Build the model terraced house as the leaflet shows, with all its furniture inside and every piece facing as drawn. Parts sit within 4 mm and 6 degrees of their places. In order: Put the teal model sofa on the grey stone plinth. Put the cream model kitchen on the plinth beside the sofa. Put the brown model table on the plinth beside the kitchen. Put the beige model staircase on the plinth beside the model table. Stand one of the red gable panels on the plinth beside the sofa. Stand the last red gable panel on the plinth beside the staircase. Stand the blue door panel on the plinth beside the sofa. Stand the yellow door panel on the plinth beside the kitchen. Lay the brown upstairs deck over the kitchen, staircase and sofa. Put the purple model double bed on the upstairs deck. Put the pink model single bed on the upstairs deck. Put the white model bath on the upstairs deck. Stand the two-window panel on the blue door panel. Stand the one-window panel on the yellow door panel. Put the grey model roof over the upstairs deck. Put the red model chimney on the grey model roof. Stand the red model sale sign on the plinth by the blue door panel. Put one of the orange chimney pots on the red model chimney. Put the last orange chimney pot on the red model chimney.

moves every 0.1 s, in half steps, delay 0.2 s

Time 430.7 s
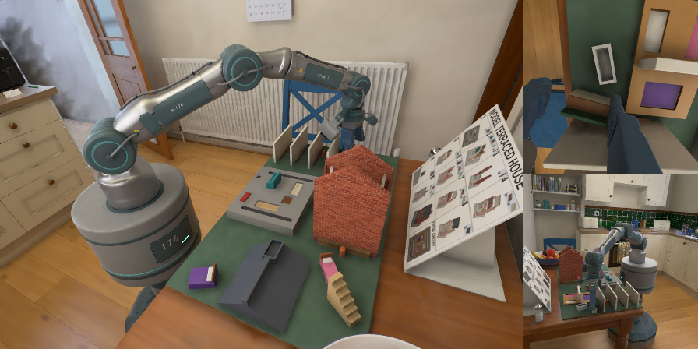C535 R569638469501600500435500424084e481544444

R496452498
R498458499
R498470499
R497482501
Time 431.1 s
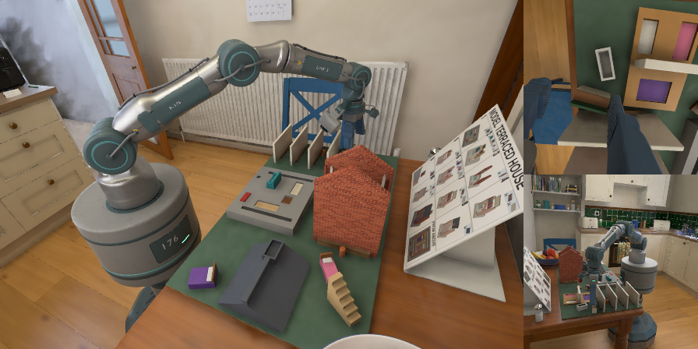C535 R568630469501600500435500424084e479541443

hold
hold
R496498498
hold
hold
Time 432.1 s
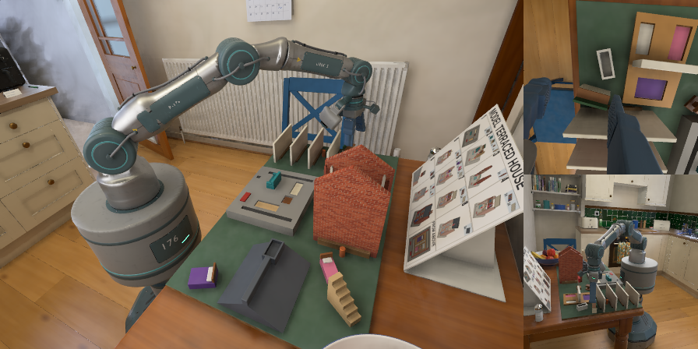C535 R568629469501600500435500424084e479540443

R496532498
R498538499
R499536502
R499530502
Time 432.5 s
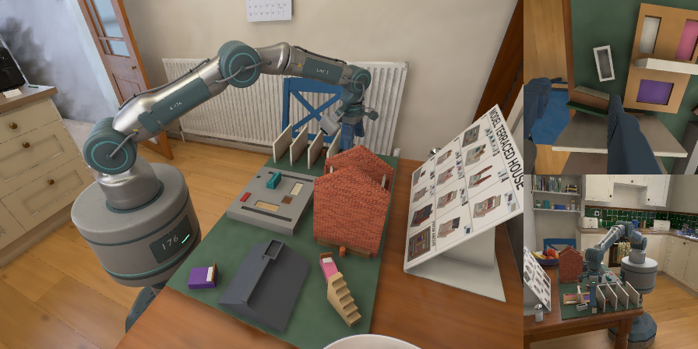C535 R568636469501600500436500423084e480543443

R497520501
R498512499
R498504499
hold
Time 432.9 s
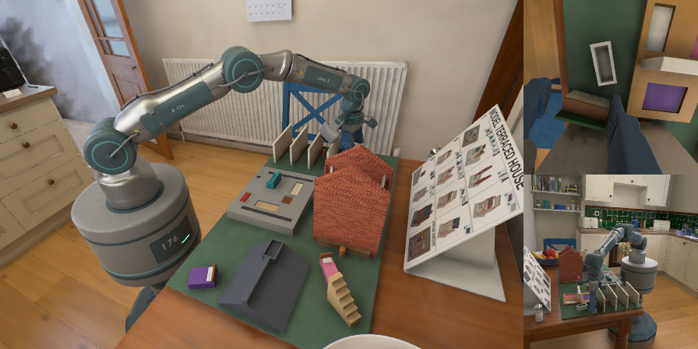C535 R568642469501600500436500423084e481546444

R496496500500500500472
hold
hold
hold
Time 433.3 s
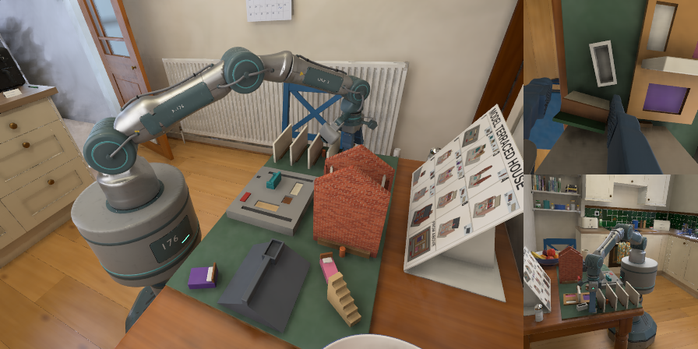C535 R568642469500600500436500423066e481546444

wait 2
R498486499
R498472499501502498500
R496450498501514498500
R493434497500530500500
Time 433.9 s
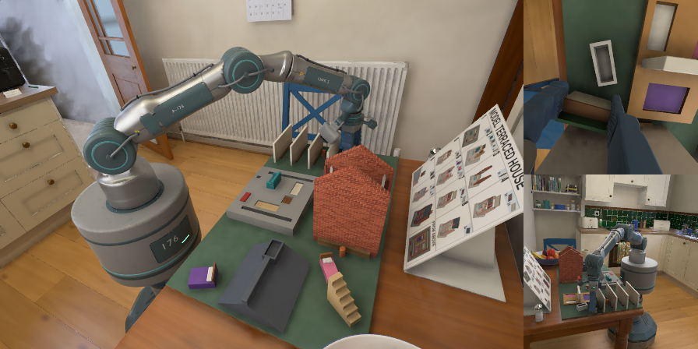C535 R569641469501600500436500424065e481545444

R488426492500546500500
R481430489502558501500
R474432484502564501500
R470436480499564502500
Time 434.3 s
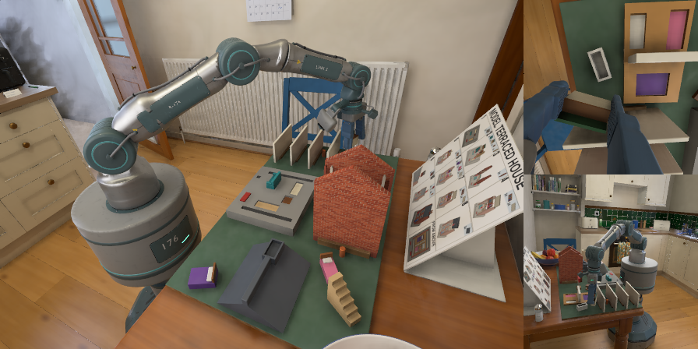C535 R567628468501600500418501443065e477536442

R461444474499564502500
R456452472500564500500
R449458466502564501500
R446466463502564501500
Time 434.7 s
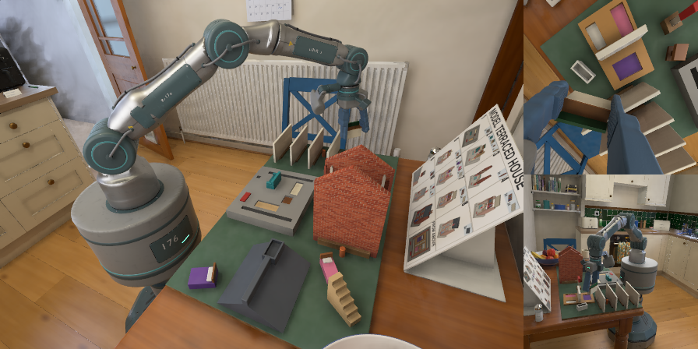C535 R561616464501600499401501487065e470523439

R445474460500564500500
R443480461499564502500
R440486462499564502500
R441490461500564500500
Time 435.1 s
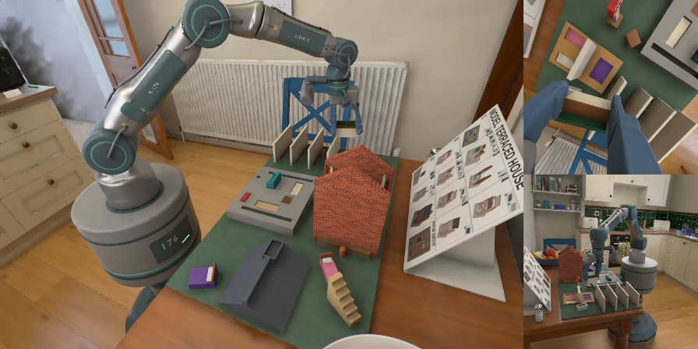C535 R550610456501600499406501534065e461511434

R442494459500562500500
R442498459502562501500
R441502461501564503500
R441506461499564502500
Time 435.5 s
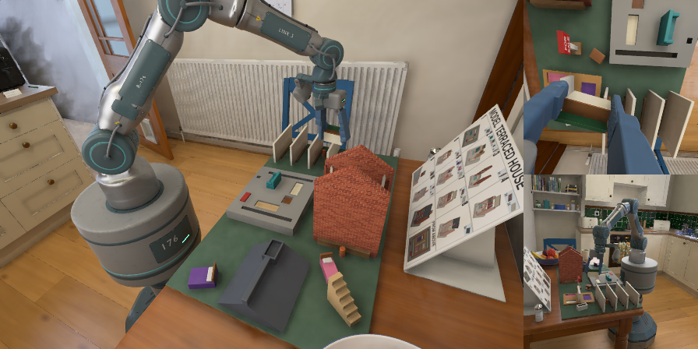C535 R538609447501600499432501573065e453502429

R443514461500564500500
R445520462500564500500
R450530465499564502500
R455538469499564502500
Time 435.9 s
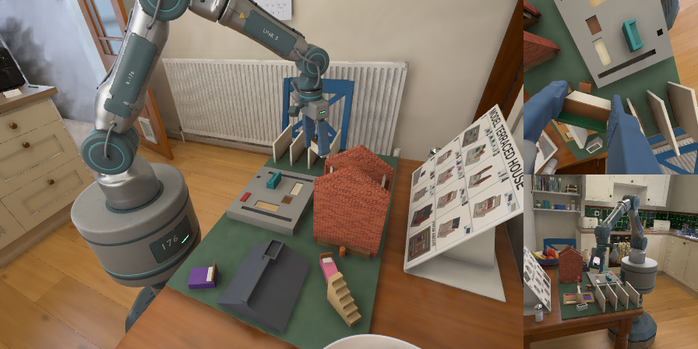C535 R526611439500600499473500596065e446496425

R463548475500562500500
R470552480498560499500
R480552487498550499500
R488548492500538500500
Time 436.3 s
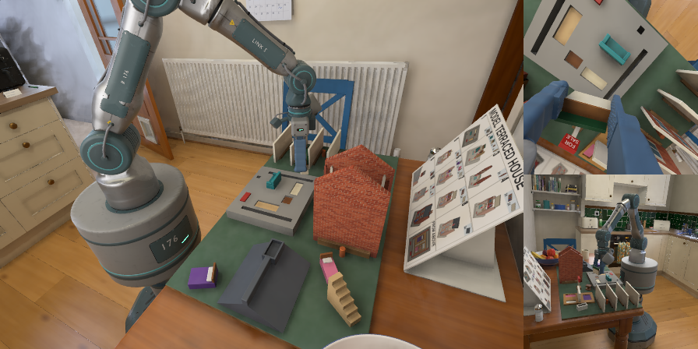C535 R518621433499600500520501598065e446496423

R493538497500524500500
R496530498500512500500
R497516501
R497508501
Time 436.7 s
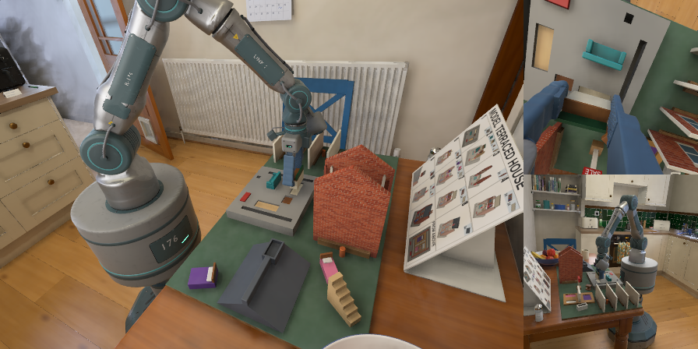C535 R516631431498600499543501590065e450499424

hold
hold
hold
hold
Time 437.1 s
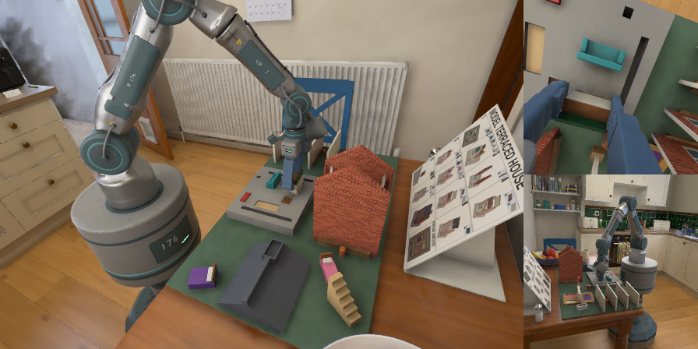C535 R516633431498600499544501590065e451500424

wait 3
R498500499
R496502498
R496504498
R498504499
R498504499
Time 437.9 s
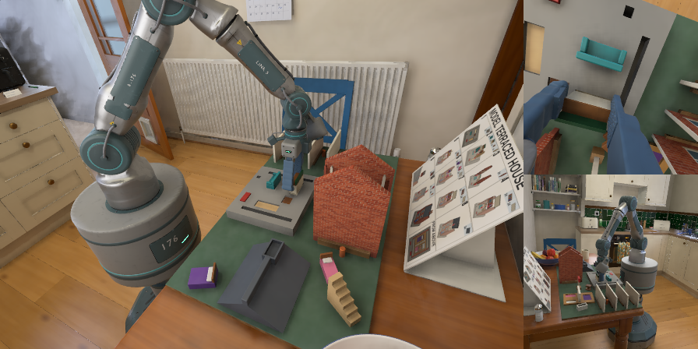C535 R516634431498600499544501590065e451500424

R498504499
R497504501
R497502501
hold
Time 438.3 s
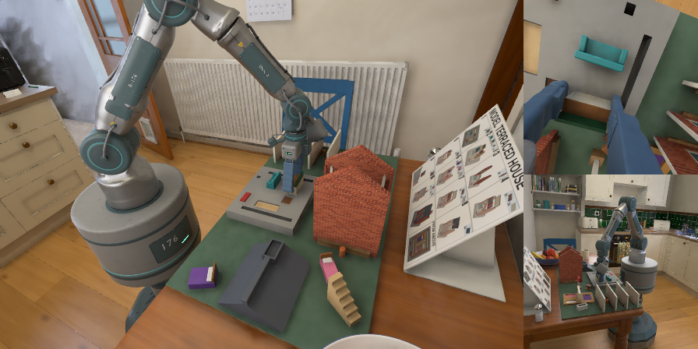C535 R516635431498600499544501590065e452501424

R496498498
hold
hold
hold
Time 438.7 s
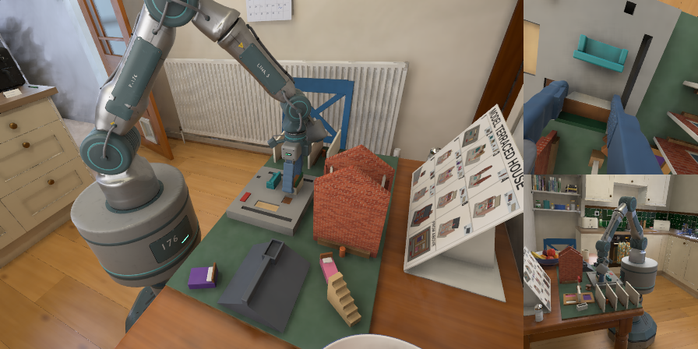C535 R516636431499600499544501590065e452501424

R498498499500502500514
R498498499500502500511
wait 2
R497492501
R497480501500498500500
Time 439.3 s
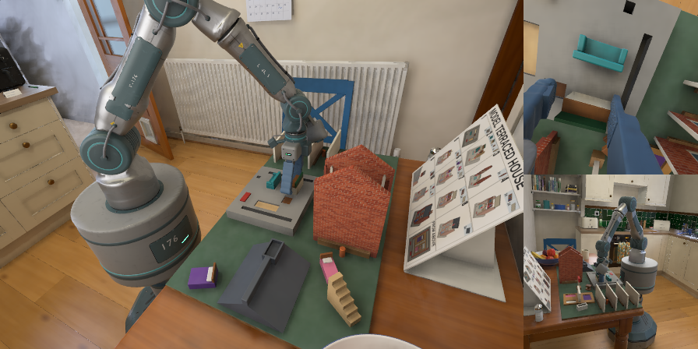C535 R516636431498600500545501590079e453501424

R497464501
R497446501
R497436501500494500500
R500434500501482498500
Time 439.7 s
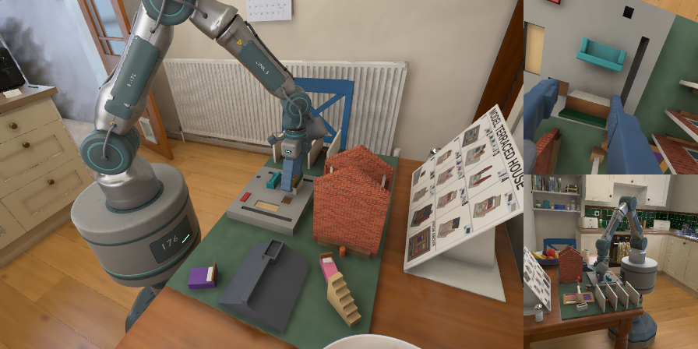C535 R516631431498600500544501590076e449498423

R503446497500464500500
R509462495500448500500
R516478494500438500500
R519484491500434500500
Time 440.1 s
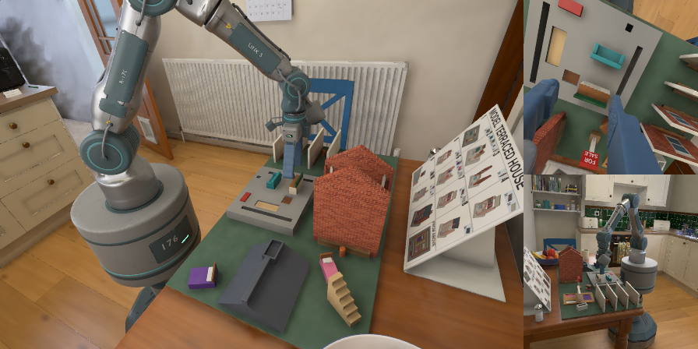C535 R516619431499600499526501596076e443494423

R520490489500432500466
R522492490498432499500
R522494490498434499500
R524496491500434500500
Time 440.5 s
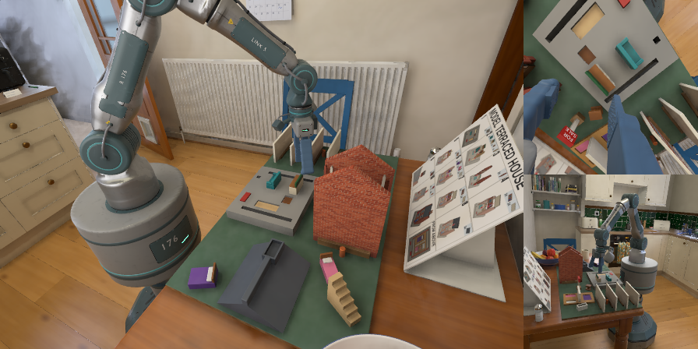C535 R521616429499600499477501597075e445496422

R522498490500434500500
R524498491501434498500
R521496492500432500500
R524496491500432500500
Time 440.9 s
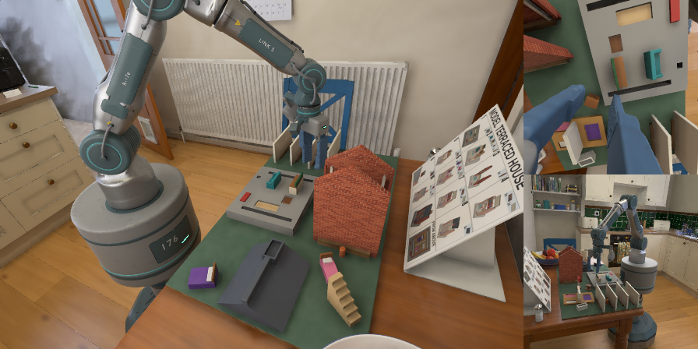C535 R527616428500600499434501575042e449498421

R524498491500434500500
R522498490499434497500
R522500490499434497500
R522502490500434500500
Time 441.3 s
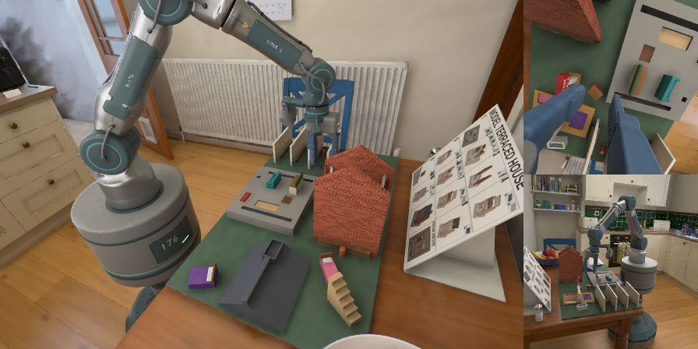C535 R532616426500600499406500535042e452500421

R521506492500434500500
R518510493498432499500
R516514494498434499500
R509524495500440500500
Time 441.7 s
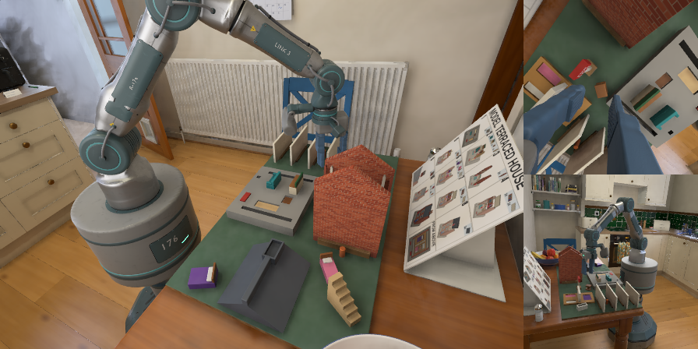C535 R537617424500600500401500486042e456503420

R506534496500456500500
R501544498501478498500
R498542499
R496530498
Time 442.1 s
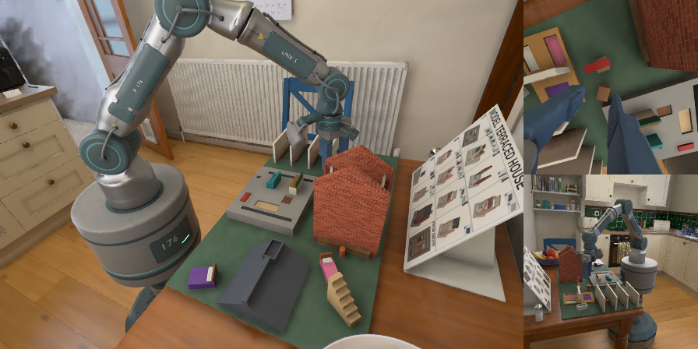C535 R540624423500600500414500450042e460507420

R498518499
R497510501
hold
hold
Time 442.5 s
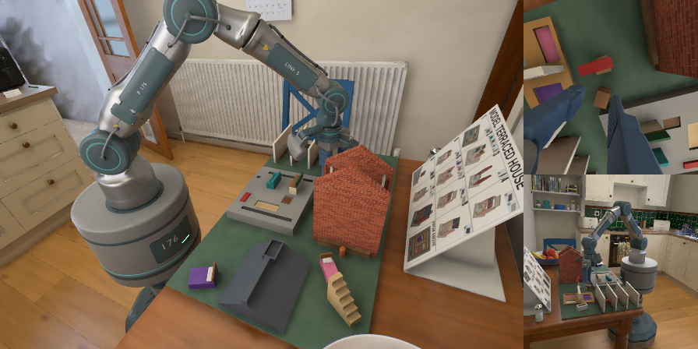C535 R540631423501600500414501449042e462509420

hold
hold
R498498499
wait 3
R496500498
R496506498
R496516500498500499500
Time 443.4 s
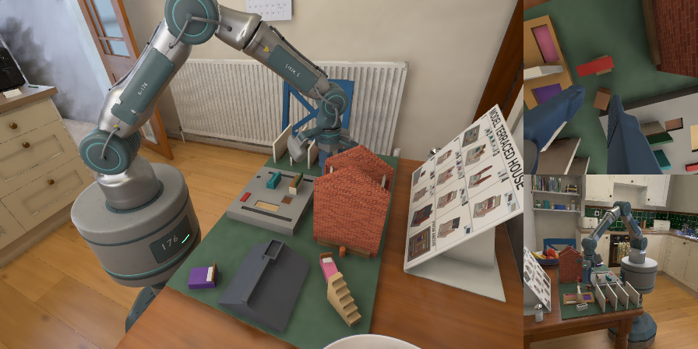C535 R540631423501600500414501449042e462510420

R497524501
R499528502
R500526500
R500518500
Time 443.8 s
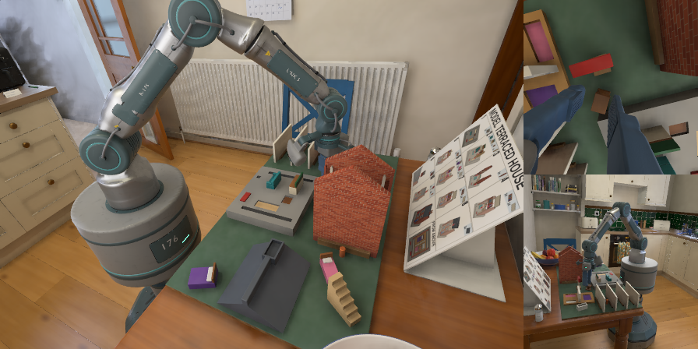C535 R540636423501600499414500449042e465512420

R499510502
R499502502
hold
hold
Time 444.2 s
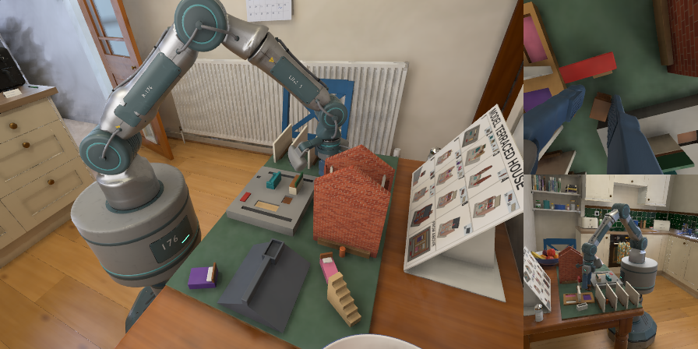C535 R540640424501600499414500449042e466514420

R498498499500500500475
hold
hold
hold
hold
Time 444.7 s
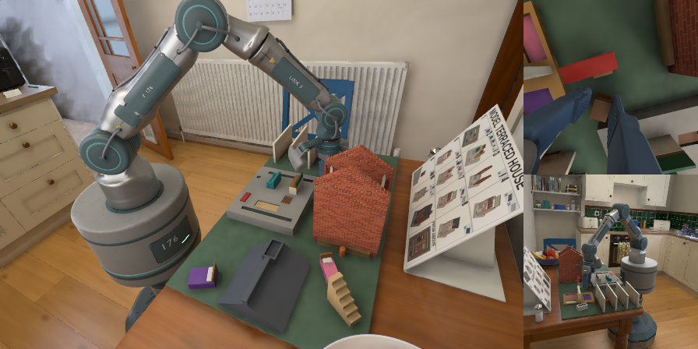C535 R540640423501600499414500449025e466514420

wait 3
R496486498
R496472498
R498448499
R494430499500506500500
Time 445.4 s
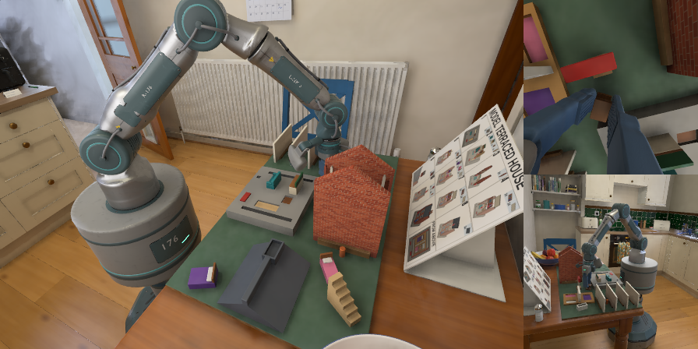C535 R540637423501600499414500449025e465512420

R479414493500526500500
R458414486502548501500
R433432474502560501500
R413456468499564502500
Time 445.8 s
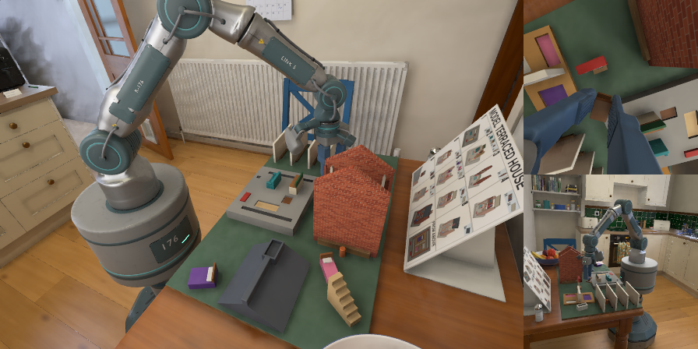C535 R536621422501600499406501466025e456503419

R404478464499564502500
R401490462501564503500
R399498462502564501500
R406504465500560500500
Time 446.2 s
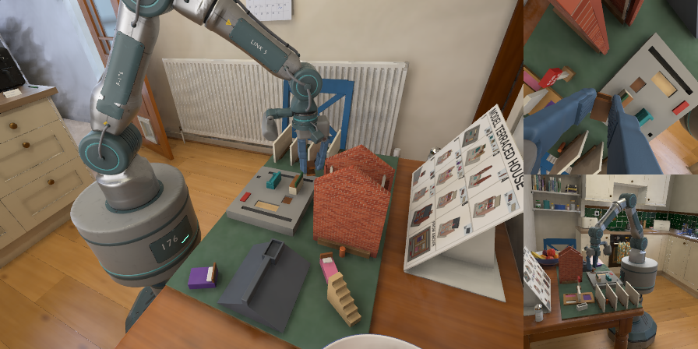C535 R517616414501600499401501513025e441493416

R433526474499542502500
R464550486499522502500
R487558494499508502500
R494548499
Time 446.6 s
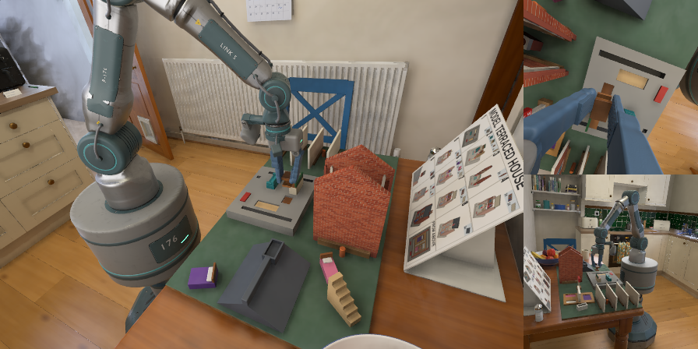C535 R503621409501600499410501543025e435490414

R497532501500500500500
R497520501
R498510499
R498504499
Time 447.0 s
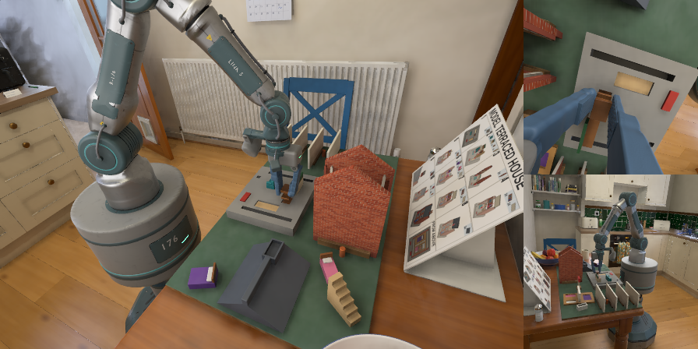C535 R503630409500600499410500544025e441493413

R498500499
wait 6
R496500500
R496504500
R498506499
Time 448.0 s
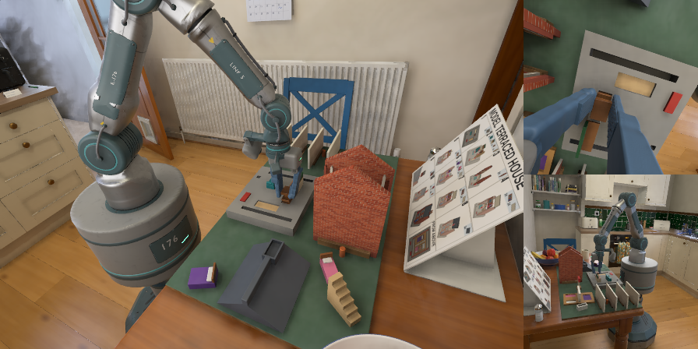C535 R503631409500600499410500544025e441493413

R498504499
R498504499
R497506501
R498506499
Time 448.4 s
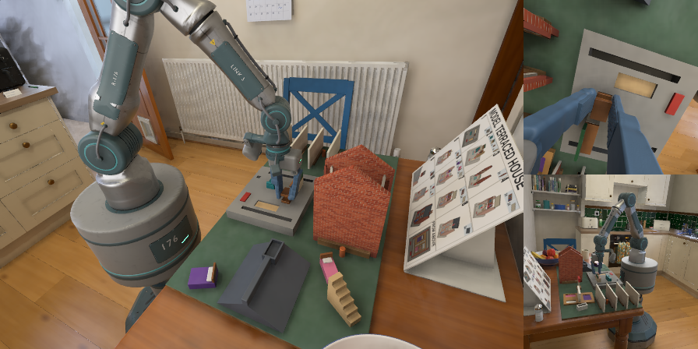C535 R503632409500600499410500544025e443494413

R498504499
hold
hold
hold
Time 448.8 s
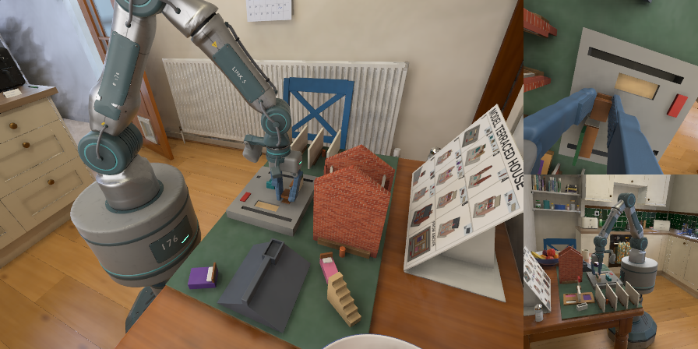C535 R503633409500600499410500544025e443494413

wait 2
R497500501502500501515
R497500501502500501509
hold
R498498499
R496490498
R496480500498500499500
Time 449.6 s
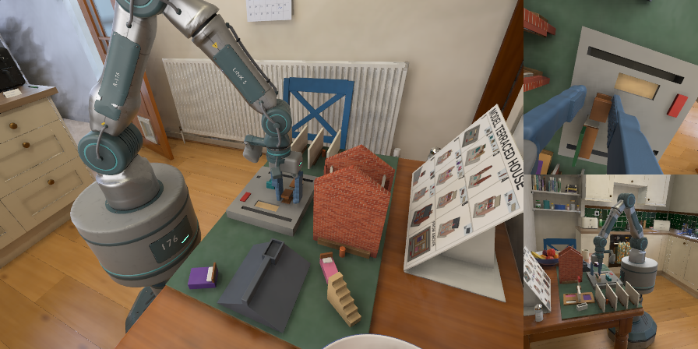C535 R503634409499600500410500544034e444495413

R496462500
R497442501
R484434493501494498500
R455444482500480500500
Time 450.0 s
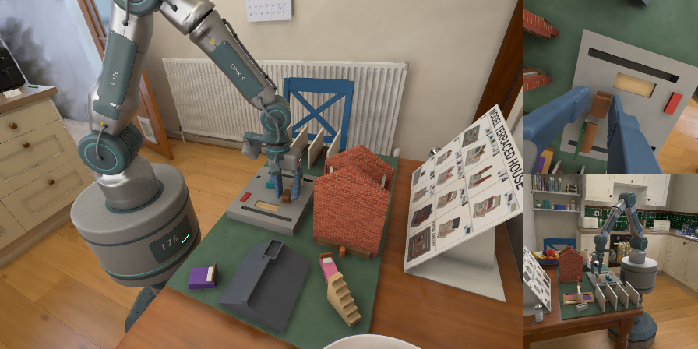C535 R502628409500600499410500544034e439491413

R441464461500470500500
R450484436500466500500
R466496415500464500510
R482498409499462502500
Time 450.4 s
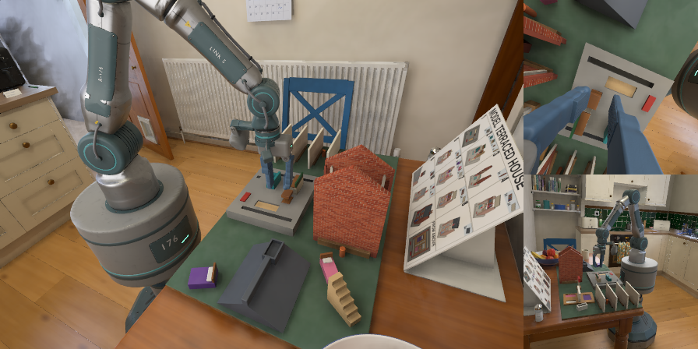C535 R494619403501600499405501530034e427486411

R491498406497462501500
R500498406497464501500
R507498405498464499500
R514498405498462499500
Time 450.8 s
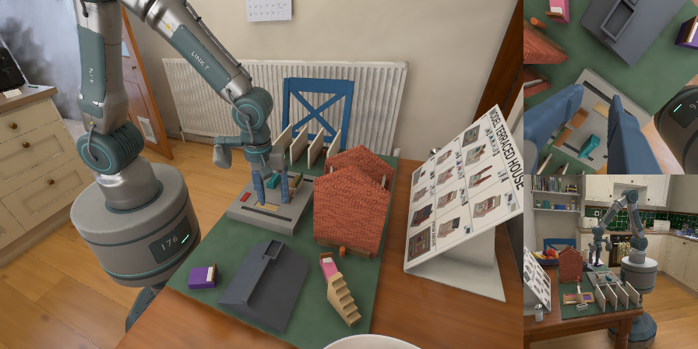C535 R491619384501600500400501502044e427487403

R515498406497462501500
R519498408497464501500
R524498408498464499500
R526498407498464499500
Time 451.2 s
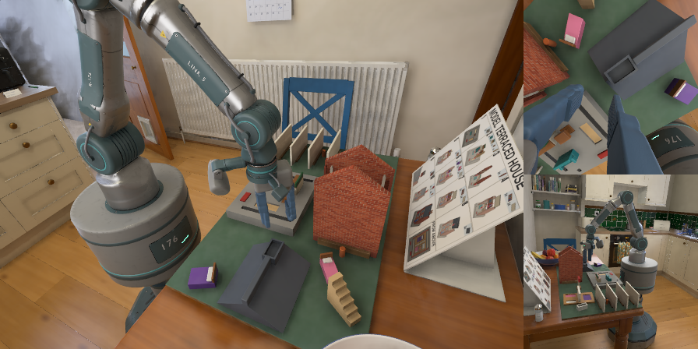C535 R494619364500600500403500475044e432490394

R531500406497472501500
R539500403498486499500
R545498404498496499500
R550496406
